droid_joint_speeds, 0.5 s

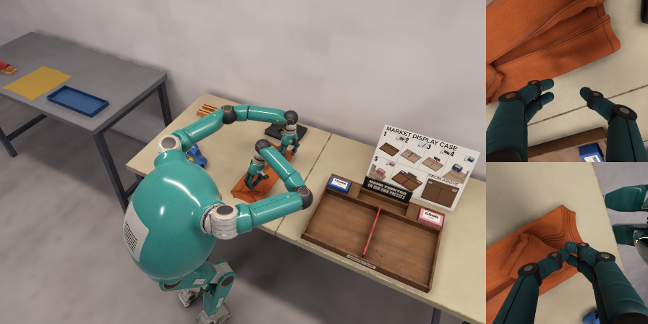R joints 106 38 -65 106 101 -97 -88, 373 5 874, -24 0 -97, -97 0 24, 0, tips 0 -4 145, 12 5 146, -12 5 146. L joints 120 36 -84 54 -77 85 43, 643 63 889, 0 -6 -100, 100 0 0, 39, tips 0 29 145, 12 -28 147, -12 -28 147. Torso joints 388. Base. Camera -282 -919 2176, 39 59 -71, 83 -56 -1

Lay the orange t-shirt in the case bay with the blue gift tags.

[0.00, 0.00, 0.00, 0.00, 0.00, 0.00, 0.00, 1.00, 0.000, 0.000, 0.000, 0.000, 0.000, 0.000, 0.000, 0.000, 0.000, 0.00, 0.00, 0.00, 0.00, 0.00, 0.00, 0.00, 0.69, 0.000, 0.000, 0.000, 0.000, 0.000, 0.000, 0.000, 0.000, 0.000, 0.000, -0.001, -0.108, 0.313]
